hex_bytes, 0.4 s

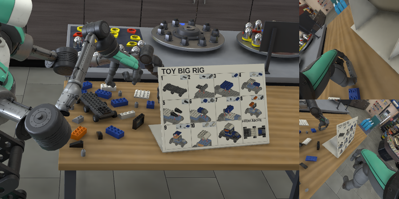R -23 684 1413, 0 100 0, 91 0 41, 36, tips 15 12 112, 15 82 114, 6 43 74, -10 40 66, -21 39 59. L 157 921 1798, 1 100 -1, -98 1 -22, 38, tips 15 -10 124, 14 -82 125, 7 -44 64, -10 -41 57, -22 -41 52. Base. Camera 969, 4 46 89, 100 -8 0

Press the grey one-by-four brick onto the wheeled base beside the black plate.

8008008008008008009E1800800800800800800800800800800800800800800800876BE76268027E77FCC1E8008008008008008008008008007FF7F27F37FA7F27F3800800800
